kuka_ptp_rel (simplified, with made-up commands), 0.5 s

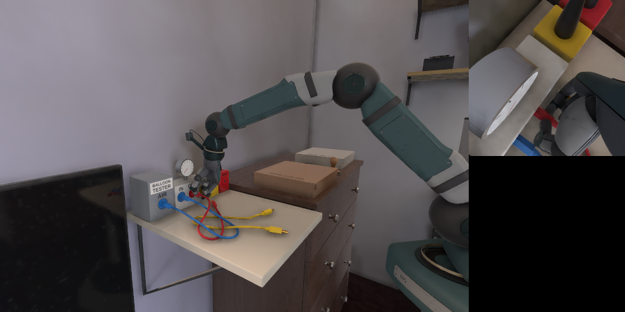R joints 37 34 77 58 104, 583 -354 32, 59 29 -76, -53 -57 -63, 1, tips 17 36 105, 18 58 108, 7 45 63. Torso joints 538. Base. Camera 586 353 298, -17 -97 -19, -98 17 0

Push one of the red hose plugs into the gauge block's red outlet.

PTP_REL {A1 -0.10, A2 -2.02, A3 3.32, A4 -1.41, A5 0.09}
GRIP(0.0)
SET_thumb({thumb_x -1.3, thumb_y 1.1, thumb_z -1.2})
